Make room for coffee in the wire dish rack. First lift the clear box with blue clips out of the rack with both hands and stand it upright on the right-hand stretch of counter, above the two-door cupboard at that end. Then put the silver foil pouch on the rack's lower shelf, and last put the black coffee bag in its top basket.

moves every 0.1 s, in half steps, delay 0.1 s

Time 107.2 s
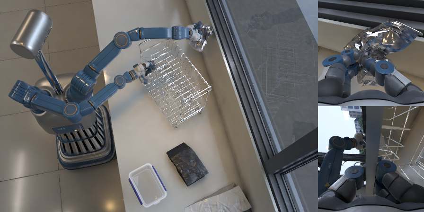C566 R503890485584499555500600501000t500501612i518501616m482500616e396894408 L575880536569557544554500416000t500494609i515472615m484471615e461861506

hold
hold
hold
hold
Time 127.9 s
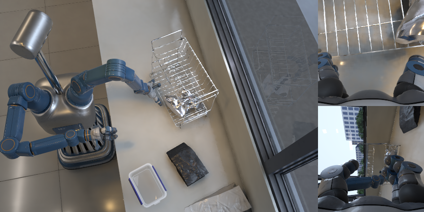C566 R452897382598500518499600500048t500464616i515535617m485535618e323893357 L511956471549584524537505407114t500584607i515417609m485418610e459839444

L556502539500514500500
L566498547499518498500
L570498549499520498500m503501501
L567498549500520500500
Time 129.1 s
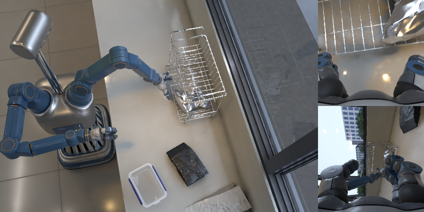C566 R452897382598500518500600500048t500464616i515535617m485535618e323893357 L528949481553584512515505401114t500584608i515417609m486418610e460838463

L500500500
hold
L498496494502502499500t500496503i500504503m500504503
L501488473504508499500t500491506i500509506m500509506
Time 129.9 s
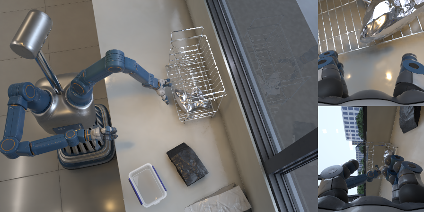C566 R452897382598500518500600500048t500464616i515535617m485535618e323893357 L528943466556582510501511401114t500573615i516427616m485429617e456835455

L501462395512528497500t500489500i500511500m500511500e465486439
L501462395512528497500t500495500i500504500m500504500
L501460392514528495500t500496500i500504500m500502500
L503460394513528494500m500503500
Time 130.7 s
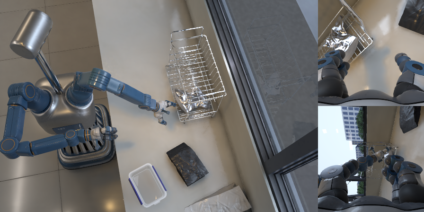C566 R452897382598500518500600500048t500464616i515535617m485535618e323893357 L529926417564577499460532414096t500560616i515440618m485441617e437832423

L509486392513528494500
L511494393512528497500i500501500m500501500
L511504393511526498500m500501500
L514512393509524496500
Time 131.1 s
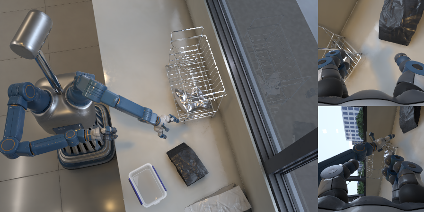C566 R452897382598500518500600500048t500464616i515535617m485535618e323893357 L531925396565576493446540426096t500560616i515441618m485441617e434836414

L517518394511524495500t500501500
L517524394511524495500
L516528397509524496500
L517528401509524496500
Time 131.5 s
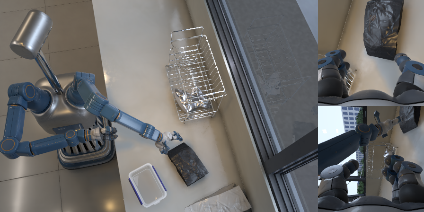C566 R452897382598500518500600500048t500464616i515535617m485535618e323893357 L534929372566574488435548441096t500560616i515441618m485441617e436847402

L517526408508522497500
L513520430506516498500
L508512456503510498500
L504504481
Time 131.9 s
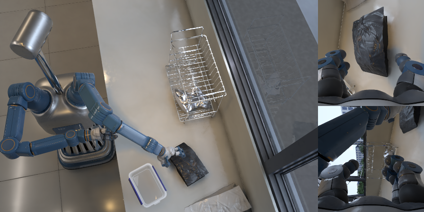C566 R452897382598501518499600500048t500464616i515535617m485535618e323893357 L538935354565574483429552454096t500560616i515441618m485441617e440860395

hold
hold
hold
hold
hold
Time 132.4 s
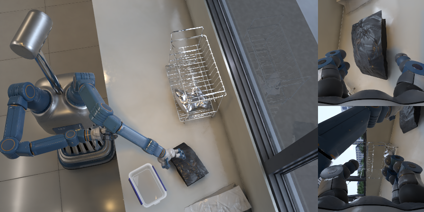C566 R452897382598500518500600500048t500464616i515535617m485535618e323893357 L538935353565574483428553454096t500560616i515441618m485441617e440861394

L500496500
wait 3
L499500503
Le507494507
Le512490514
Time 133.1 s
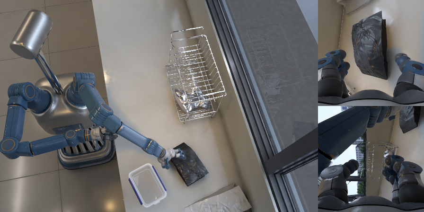C566 R452897382598500518500600500048t500464616i515535617m485535618e323893357 L538935353565574483428553454096t500560616i515441618m485441617e440861394

Le515490514
Le515490514
Le515492514
Le516492516
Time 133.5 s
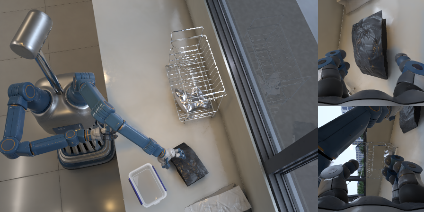C566 R452897382598500518500600500048t500464616i515535617m485535618e323893357 L538935353565574483428553454096t500560616i515441618m485441617e443859397

L509512499
L522530497
L533548495
L539556493
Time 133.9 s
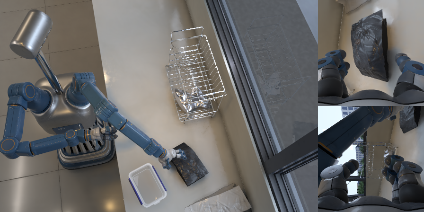C566 R452897382598500518500600500048t500464616i515535617m485535618e323893357 L541939353565574483428553454096t500560616i515441618m485441617e449864398

L537554494
L533544495
L529534492e531546506
L527530494e529544507
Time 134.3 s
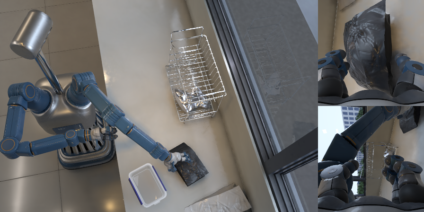C566 R452897382598500518499600500048t500464616i515535617m485535618e323893357 L548949351565574483428553454096t500560616i515441618m485441617e455874397

L519520496e518532505
Le506512501
hold
hold
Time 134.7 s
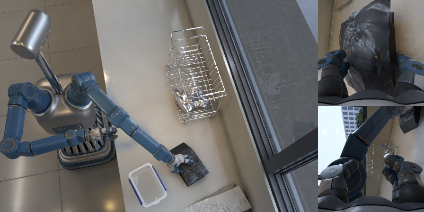C566 R452897382598501518499600500048t500464616i515535617m485535618e323893357 L552954350565574483428553454096t500560616i515441618m485441617e459881398

hold
hold
L498500501t500497500i500503500m500504500
L497502499t500495500i500505500m500505500
L496502498m500505500e502498503
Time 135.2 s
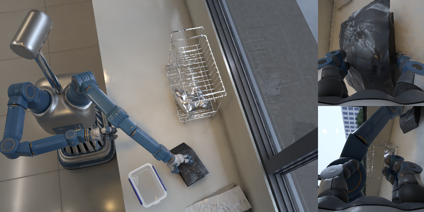C566 R452897382598500518500600500048t500464616i515535617m485535618e323893357 L552954350565574483428553454094t500559616i515442618m485442617e459880398

L496502498t500495500i500505500m500505500e502498503
L497502499t500495500i500505500m500506500e501500502
L495504496t500495500i500505500e500502500
L495502496t500495500i500505500m500506500
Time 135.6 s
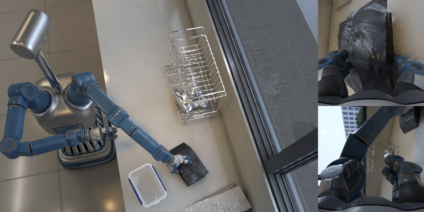C566 R452897382598500518500600500048t500464616i515535617m485535618e323893357 L551955349565574483428553454084t500554616i515448617m485447617e459880399

L494502499t500495500i500505500m500506500
L494504499t500495500i500505500e501498502
L495502496t500495500i500505500m500506500e504500502
L496502498t500495500i500505500e503500501
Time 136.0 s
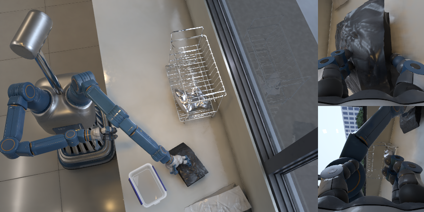C566 R452897382598500518500600500048t500464616i515535617m485535618e323893357 L550955349565574483428553454074t500548616i515453617m485451617e459880399

L493504497t500495500i500505500m500506500
Lt500495500i500505500
L497504499t500495500i500505500m500505500
L501504502t500495500i500505500m500505500e506502505
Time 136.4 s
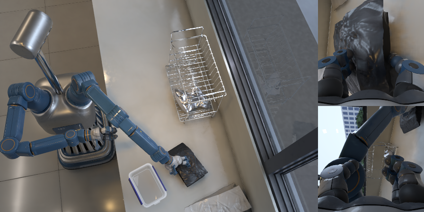C566 R452897382598500518500600500048t500464616i515535617m485535618e323893357 L549956348565574483428553454067t500545616i515457617m485453617e459880398

L501504502t500495500i500505500m500505500e506502505
L501504502t500495500i500505500m500505500e503504501
L501504502t500495500i500505500m500505500e502504499
L503504501t500495500i500505500e503506501
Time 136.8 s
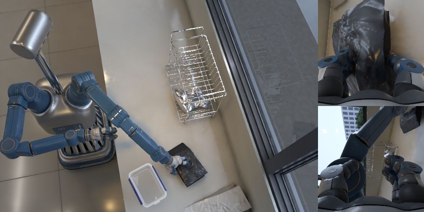C566 R452897382598500518500600500048t500464616i515535617m485535618e323893357 L550957348565574483428553454060t500540616i515460618m485455617e459881399

L503504501t500495500i500505500m500505500e506506501
L501504502t500495500i500506500m499500500
L502504503t500494500
L502506503t500494500i500506500
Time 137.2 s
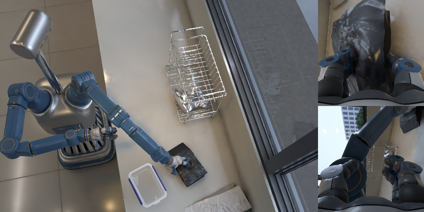C566 R452897382598500518500600500048t500464616i515535617m485535618e323893357 L550957349565574483428553454054t500536616i515463618m485456617e460881399

L502506503t500494500i500507499
L502506503t500494499i500507499
L502506503t500494499i500508499
L504506502t500494499
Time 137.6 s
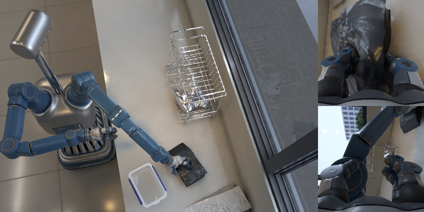C566 R452897382598500518500600500048t500464616i515535617m485535618e323893357 L550958349565574482428553454048t500531616i515466618m485455617e460882399

L505504504t500494500i500507499
Lt500495500i500502499
Lt500495500
Lt500494499m499500500
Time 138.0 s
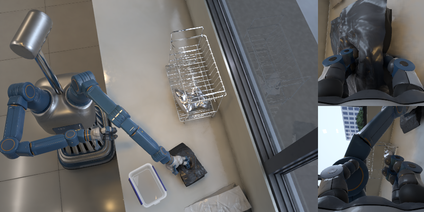C566 R452897382598500518500600500048t500464616i515535617m485535618e323893357 L551959349565574482428553454042t500526616i515467618m486455617e460882399

Lt500494499
L501502502t500494499
Lt500494499
Li500502499
Lt500494499
hold
Lt500497499i500502499
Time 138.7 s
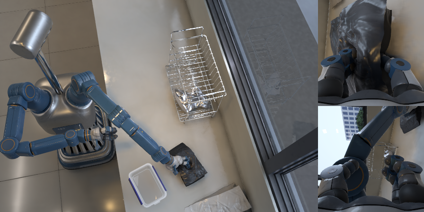C566 R452897382598500518500600500048t500464616i515535617m485535618e323893357 L551959349565574483428553454037t500520616i515466618m486454617e460883399

Lt500494497i500507498m499506500
Lt500489493i500512496m499512499
Lt500486491i500515495m499515498
hold
Lt500490494i500511496m499510498
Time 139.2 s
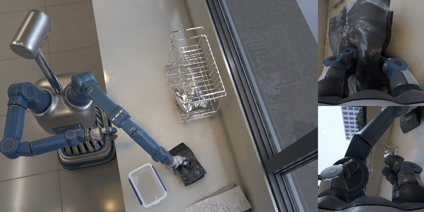C566 R452897382598500518500600500048t500464616i515535617m485535618e323893357 L551959349565574483428553454022t500512612i515472616m485461617e460883399

Lt500493496i500509497m499509498
Li500508498
Lt500495498i500508498
Lt500495498m499507499
Li500508497
Lt500495498i500508497m500507499
Lt500495498i499508497
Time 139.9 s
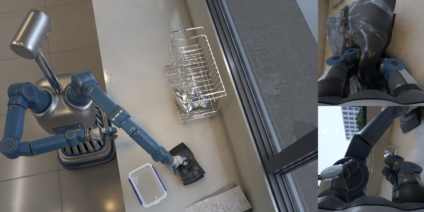C566 R452897382598500518500600500048t500464616i515535617m485535618e323893357 L551959349566574483429553454011t500506610i516477615m485467616e460883399

Lt500494497i499508497m500507498
Li499508497
Lt500494497i499508497m499507498
hold
Lt500494496i499509496
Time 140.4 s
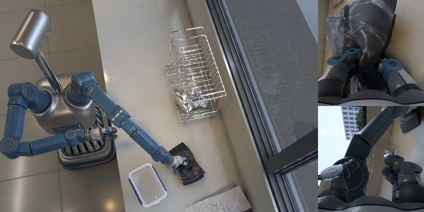C566 R452897382598500518500600500048t500464616i515535617m485535618e323893357 L551959349566574483429553454007t500504610i516479615m485469616e460883399

Lm500507498
Lt500493495
hold
hold
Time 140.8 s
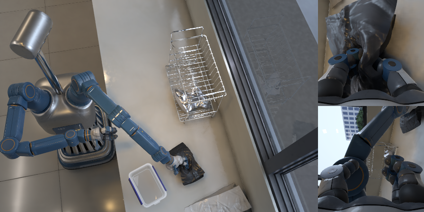C566 R452897382598500518500600500048t500464616i515535617m485535618e323893357 L551959349566574483428553454005t500503611i516481615m485471616e460883399

Li499508497m500506498
Lt500494496
hold
Lt500494496i500508496m500507498
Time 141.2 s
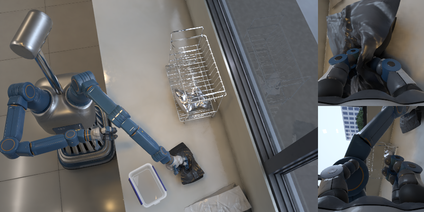C566 R452897382598500518500600500048t500464616i515535617m485535618e323893357 L551959349565574483428553454003t500502610i515481615m485471616e460883399

Li500508496
Lt500494496i500508496
hold
Lt500494496m500507498
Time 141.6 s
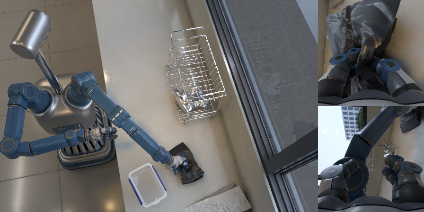C566 R452897382598500518500600500048t500464616i515535617m485535618e323893357 L551959349565574483428553454002t500501611i516482615m484471616e460883399

Lt500494495i499508496
Lt500493495
Lm500507498
L500502500
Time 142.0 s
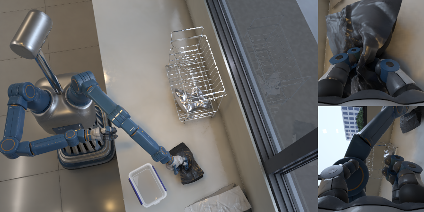C566 R452897382598500518500600500048t500464616i515535617m485535618e323893357 L551959349565574483429553454000t500500610i517483615m485472616e460883399

Lm500507498
Li498508496
Le506500505
Lt500495497m500507498e515498514
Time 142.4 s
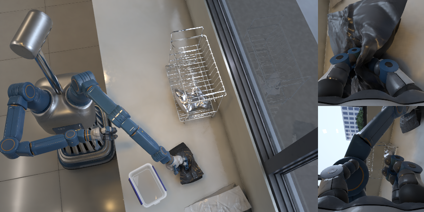C566 R452897382598500518500600500048t500464616i515535617m485535618e323893357 L551959349566573483429553454000t500499609i517484615m485473616e460883399

Le520498518
Le519500516
Li499511495e517500518
L497504502501498502500t500496497e521502520
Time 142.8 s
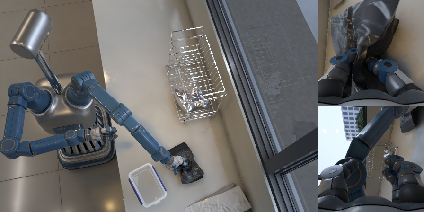C566 R452897382598500518500600500048t500464616i515535617m485535618e323893357 L551958349566573482429553455000t500497609i516481617m484474616e463882402

L495492503m501507497e514490520
L489468505t500496497e501466516
L482448510
L478434510500500500500i500513493
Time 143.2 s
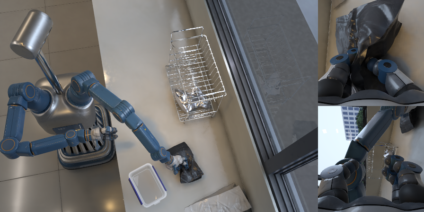C566 R452897382598500518499600500048t500464616i515535617m485535618e323893357 L550956350566573483429553454000t500497609i516481617m484475616e465879406

L477424513502502499500t500496497m501506498
L474410518504502495500
L469398521504502492500i499513493
L467394523506504491500
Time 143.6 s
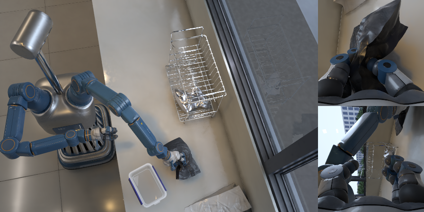C566 R452897382598500518500600500048t500464616i515535617m485535618e323893357 L545940352567572482429555456000t500496609i516481617m483475615e460863409

L468394524506504491500t500496497
L469396526506504491500
L467398530506504491500t500495497e470434555
L466400538506504491500
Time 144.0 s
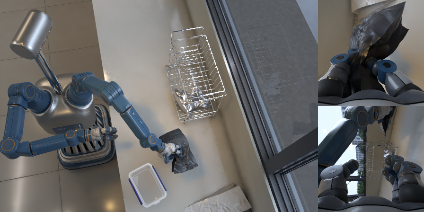C566 R452897382598500518500600500048t500464616i515535617m485535618e323893357 L538917357571568482432562461000t500496609i517482617m484475615e452845417

L468406549504504492500
L470414562504504492500i498513493m500507497
L470424574504504492500t500495496
L471436585504502492500
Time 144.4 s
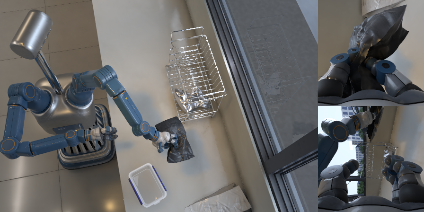C566 R452897382598500518500600500048t500464616i515535617m485535618e323893357 L530896368575564481434567466000t500496610i517482618m485475616e445831433

L473446591504502492500
L475454597505502494500t500495496
L477462601504502495500
L476464603504502495500
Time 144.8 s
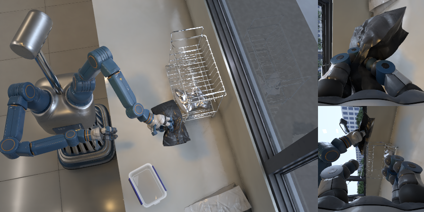C566 R452897382598500518500600500048t500464616i515535617m485535618e323894357 L524884387578560480437572469000t500495609i517482618m485475615e438824456

L476466603504500495500
L476466603504500495500e457504600
L478464602504502495500
L478464602504502495500
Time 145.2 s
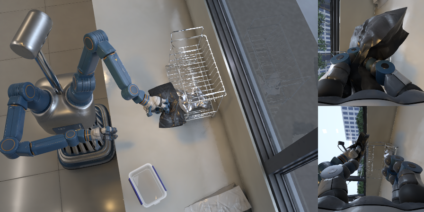C566 R452897382598500518500600500048t500464616i515535617m485535618e323893357 L519877410580557480439575472000t500495609i518482618m485475616e430824480

L478466602503502493500
L482466605503502493500
L494468604505502494500
L511470604504502492500
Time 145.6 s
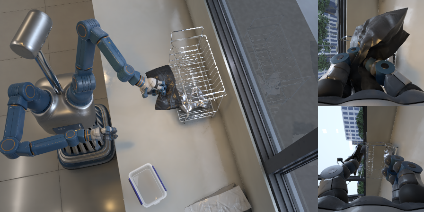C566 R452897382598500518500600500048t500464616i515535617m485535618e323893357 L514869433582554479442578475000t500494609i518482618m485475616e418829501

L532474599505500489500i497514492e477536552
L553482592507500488500
L571490580507500488500
L586496565505500487500
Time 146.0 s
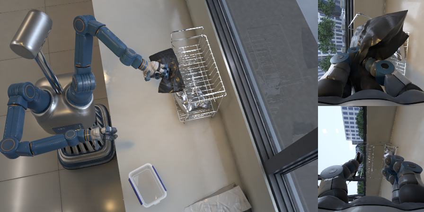C566 R452897383598500518500600500048t500464616i515535617m485535618e323893357 L520864455585549479447583479000t500494608i519482618m485475616e413837513

L593500555505500487500e548506496
L599502549505500487500
L601504545504500488500
L600504543505500487500
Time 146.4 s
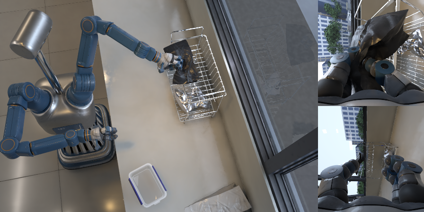C566 R452897382598500518500600500048t500464616i515535617m485535618e323893357 L540864468589542480455588483000t500493608i519482618m485474616e423839513

L594508542e571532497
L584518537501500497500e573550511
L566534530497498507500t500498499e567556512
L547548519494498516500e554552509
